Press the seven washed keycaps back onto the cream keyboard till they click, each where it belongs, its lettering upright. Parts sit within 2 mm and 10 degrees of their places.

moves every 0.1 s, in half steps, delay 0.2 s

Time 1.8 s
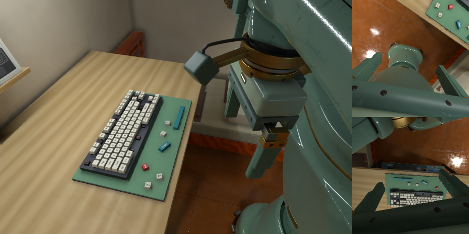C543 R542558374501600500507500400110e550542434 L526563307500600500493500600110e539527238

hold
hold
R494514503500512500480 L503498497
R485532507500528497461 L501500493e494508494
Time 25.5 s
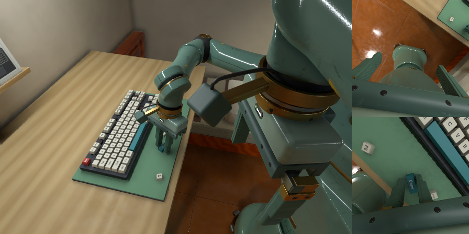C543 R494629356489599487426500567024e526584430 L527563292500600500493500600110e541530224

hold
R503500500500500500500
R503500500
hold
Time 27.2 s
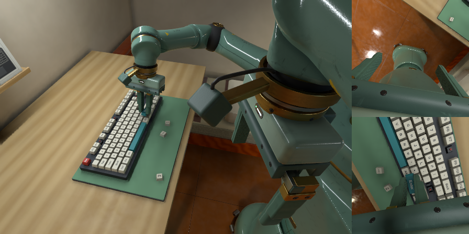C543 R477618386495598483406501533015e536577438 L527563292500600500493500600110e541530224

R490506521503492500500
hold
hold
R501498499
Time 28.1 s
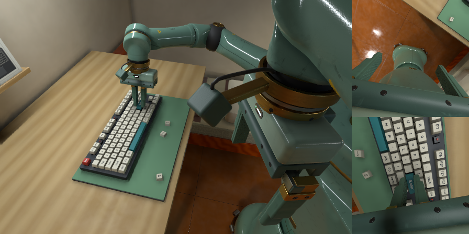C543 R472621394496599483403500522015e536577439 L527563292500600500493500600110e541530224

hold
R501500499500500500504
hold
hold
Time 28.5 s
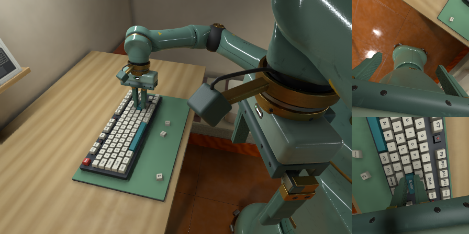C543 R472622394496598483403500523018e537578439 L527563292500600500493500600110e541530224

R500494500
R500490500500500500487
hold
hold
hold
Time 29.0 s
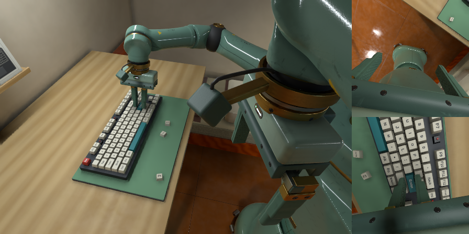C543 R472621394496598483403500523012e537578439 L527563292500600500493500600110e541530224

hold
R503504500
R503510500
hold
R500504500
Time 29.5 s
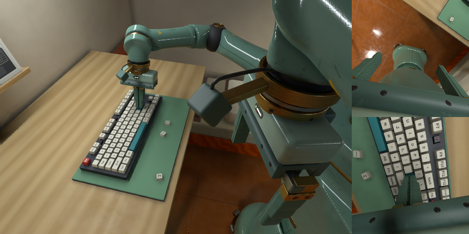C543 R472622394496598483403500523002e537578439 L527563292500600500493500600110e541530224

R500502500
hold
R500500500
R503492500
R507482496501498501529
R527474484501494501500
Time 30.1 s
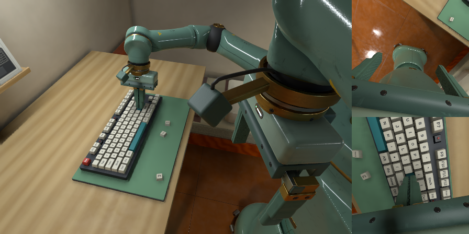C543 R472622394496598483403500523002e537578439 L527563292500600500493500600110e541530224

R549474470500490500500
R574484455499484499500
R590498445499480499500
R587518448500480500500
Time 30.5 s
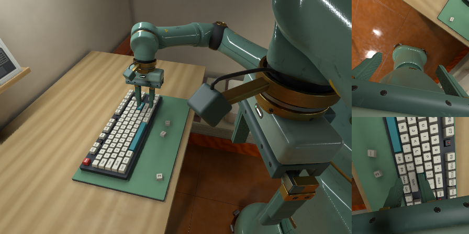C543 R479618390496599483402500518031e539577440 L527563292500600500493500600110e541530224

R572536458500484500500
R544542475
R522536488499496499500
R508520497499498499500
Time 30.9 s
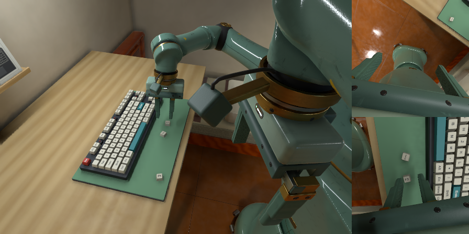C543 R495623381498599483400499506031e543579444 L527563292500600500493500600110e541530224

hold
R500500500
R501500499
R501502499
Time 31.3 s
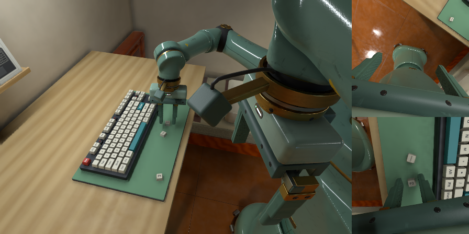C543 R497626380499599483400500505031e544581444 L527563292500600500493500600110e541530224

R501508501e501496499
R501516501e503498500
R501514501
hold
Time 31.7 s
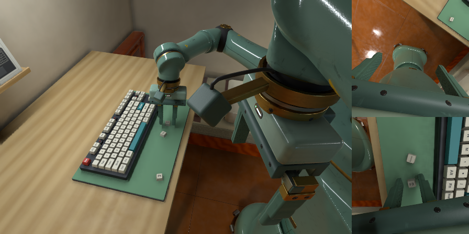C543 R497628380499599483400500505031e544581444 L527563292500600500493500600110e541530224

hold
R503496500500498500493
hold
R500498500
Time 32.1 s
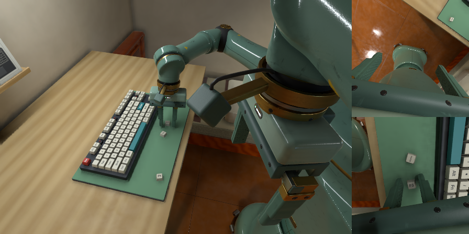C543 R497629380499599483400500505029e545581444 L527563292500600500493500600110e541529224

hold
R500500500500500500489
hold
hold
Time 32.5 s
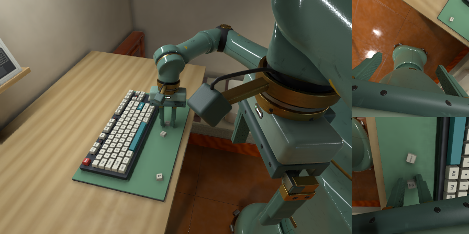C543 R497629380499599483400500504015e545581444 L527563292500600500493500600110e541529224

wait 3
R501482499
R499466499500502500500
R493450496500508500500
R479444490500520500500
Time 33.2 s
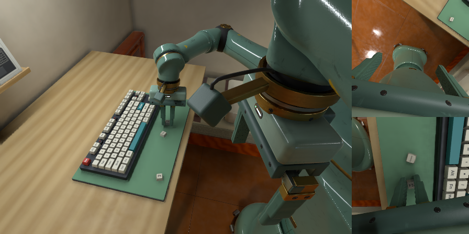C543 R497627380499598483400500504016e545580444 L527563292500600500493500600110e541529224

R456456479500540500500
R435478470500562500500
R415492462500580500500
R402498457499592501500
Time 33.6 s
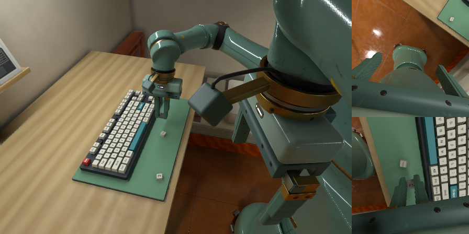C543 R490618377496599483403500524016e540577441 L527563292500600500493500600110e541529224

R398498456500596503500
R398498456500598503500
R399498458500598503500
R402502457500598503500
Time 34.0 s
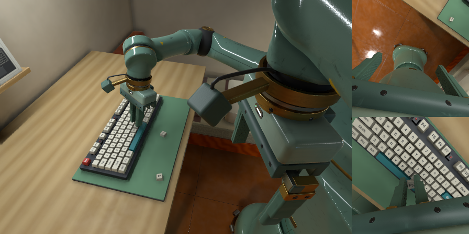C543 R470617369488599489438501578016e526578430 L527563292500600500493500600110e541529224

R410506463501590504500
R420510467501580504500
R445510477501556504500
R467510485500536503500
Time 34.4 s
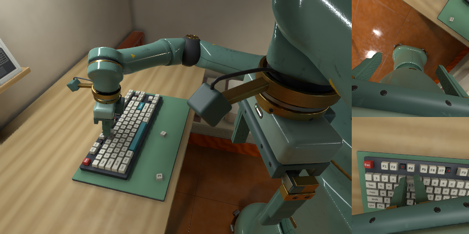C543 R451618360484599500500500600016e513577411 L527563292500600500493500600110e541529224

R484506496500518503500
hold
hold
hold
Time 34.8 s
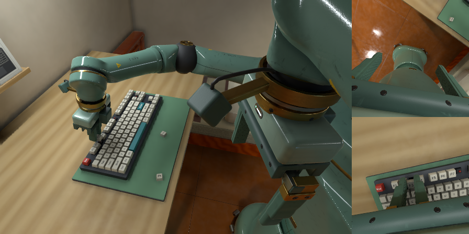C543 R444620357484599503523500597016e508578401 L527563292500600500493500600110e541529224

R503504500
R503508500
R501510499
R500506500
R500504500
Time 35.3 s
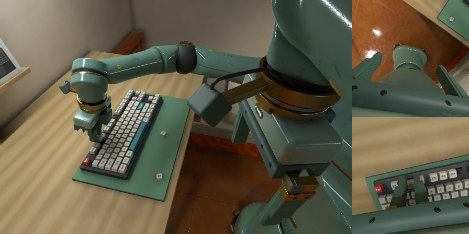C543 R444621357483599504523500597016e508578401 L527563292500600500493500600110e541529224

R501500501501498501503
hold
R501498499500500500500
R501494499
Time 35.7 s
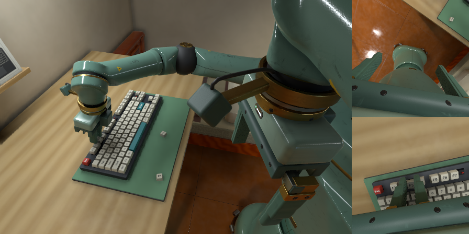C543 R444623357483598504523500597018e508579401 L527563292500600500493500600110e541529224

R503490500
hold
hold
R500500500500500500488
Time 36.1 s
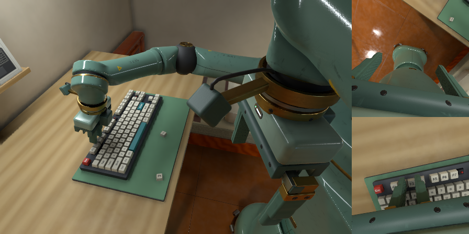C543 R444622357483598504522500597019e508579401 L527563292500600500493500600110e541529224

hold
hold
hold
hold
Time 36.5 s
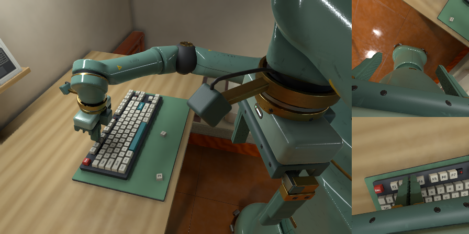C543 R444622357483598504522500597003e508579401 L527563292500600500493500600110e541529224

R503504500
R503508500
R500508500
R500504500
hold
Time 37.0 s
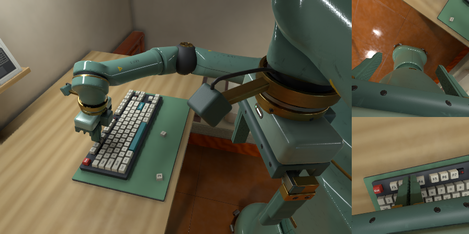C543 R444623357483598504522500597003e509579402 L527563292500600500493500600110e541529224

hold
R501492499
R507482496501498499528
R525474486500494500500
R546474472500490500500
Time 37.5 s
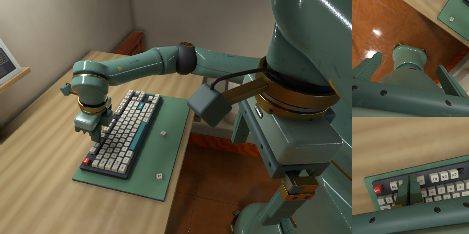C543 R444622357483599504522500597003e508579401 L527563292500600500493500600110e541529224

R572482458500482500500
R593494445500478500500
R607498436500474500500
R611500435500474497500
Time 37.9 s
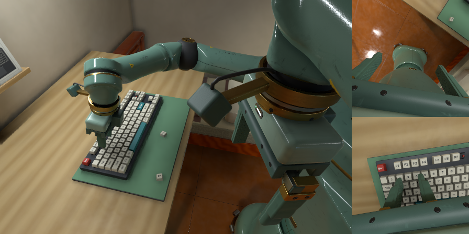C543 R455618351482598503513500599031e510577404 L527563292500600500493500600110e541529224

R612500433500474497500
R607504436499476499500
R590520448499478499500
R567536462500484497500
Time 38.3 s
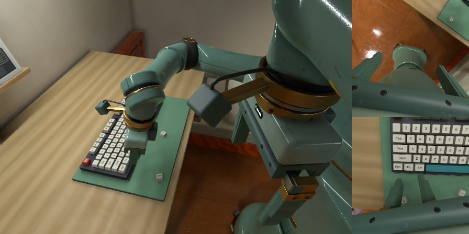C543 R478618338482598500495499600031e510577406 L527563292500600500493500600110e541529224

R541542475500490497500
R521536487
R508522497499498499500
R503508500
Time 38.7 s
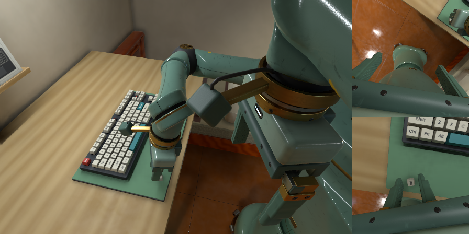C543 R490625331482598498485499599031e509581403 L527563292500600500493500600110e541529224

hold
hold
R503508500500504500500
R503516500500508500493
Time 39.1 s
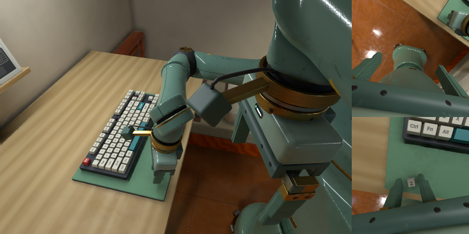C543 R490627331483599498484500599031e509583403 L527563292500600500493500600110e541529224

hold
hold
hold
R500500500500500500489
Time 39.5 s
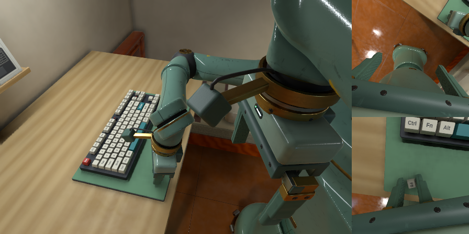C543 R490629331483599498488500599024e509585403 L527563292500600500493500600110e541529224

R500500500
hold
hold
R501484501
R499466501
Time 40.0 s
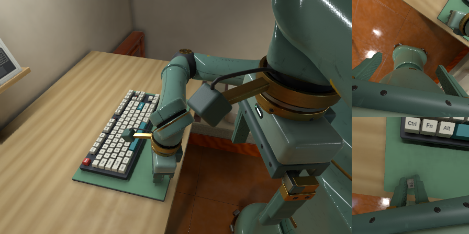C543 R490629331483599498488500599015e509585403 L527563292500600500493500600110e541529224

R494450509500494500500
R486444517500486500500
R469458540500472500500
R453476560500458500500
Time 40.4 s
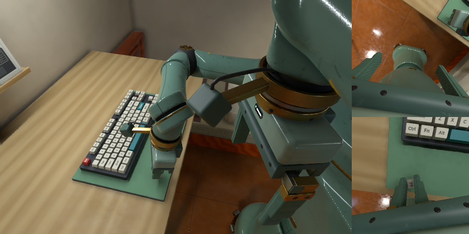C543 R490623331483599498486500599015e509581403 L527563292500600500493500600110e541529224

R439492580500446500500
R431496591500438500500
R429498596501434501500
R428498597501432501500
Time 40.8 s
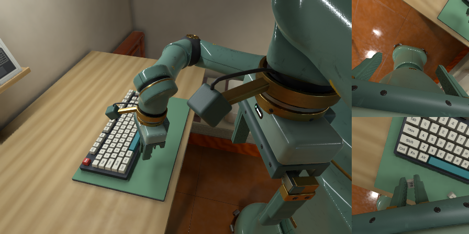C543 R481618343485599493459500591015e514577413 L527563292500600500493500600110e541529224

R428500597501432501500
R431500597501434501500
R438504590501438501500
R446510579501444501500
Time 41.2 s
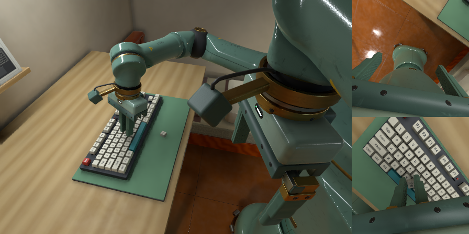C543 R465618362490598486421501562015e520575422 L527563292500600500493500600110e541529224

R460512556503460500500
R474510536503474500500
R489504514501488501500
hold
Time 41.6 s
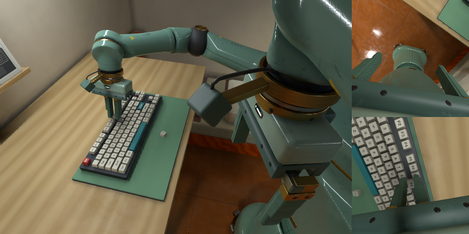C543 R453620378496598483404501528015e520574422 L527563292500600500493500600110e541529224

hold
hold
hold
R501504501
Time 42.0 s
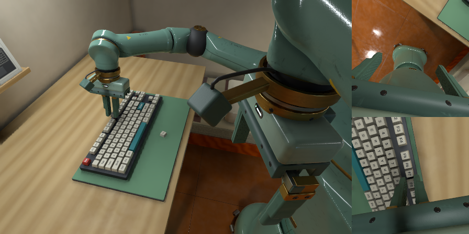C543 R452620380496598483403500523015e519574421 L527563292500600500493500600110e541529224

R501508501
R501508499
R501506499
hold
